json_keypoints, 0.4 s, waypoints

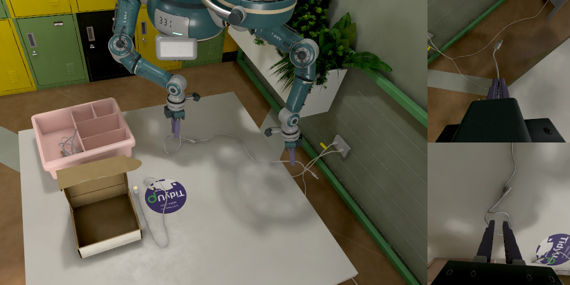R 217 66 818, 0 0 -100, 68 73 0, 18. L 108 527 778, -6 31 -95, 98 19 0, 3. Camera 1058 471 1762, -66 -19 -72, -38 92 10
{"right": {"points": [216.7, 65.8, 937.6, 204.1, 51.9, 817.5, 230.0, 79.6, 817.6]}, "left": {"points": [115.3, 489.1, 892.2, 119.6, 528.8, 778.4, 97.2, 524.4, 778.3]}}

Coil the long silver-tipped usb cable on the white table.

{"right": {"points": [221.0, 63.0, 936.4, 200.5, 64.2, 816.4, 241.4, 61.5, 816.4]}, "left": {"points": [115.2, 489.0, 892.2, 118.2, 528.4, 778.5, 98.5, 524.6, 778.4]}}
